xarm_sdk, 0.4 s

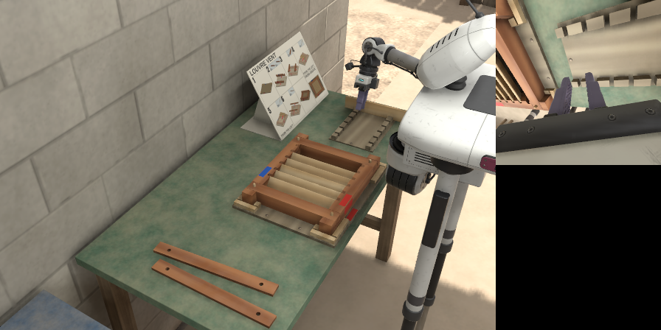R 553 -416 136, 0 31 -95, 0 -95 -31, 23. Base. Camera -38 1237 1171, 45 -66 -60, -84 -53 -4
arm.set_servo_cartesian([553.2, -416.4, 135.6, -161.7, -0.1, -0.2])
arm.set_gripper_position(179)
base.move(0.0, 0.0, 0.0)

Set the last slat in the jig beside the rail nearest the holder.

arm.set_servo_cartesian([551.6, -527.7, 152.3, -174.0, 0.1, -0.1])
arm.set_gripper_position(202)
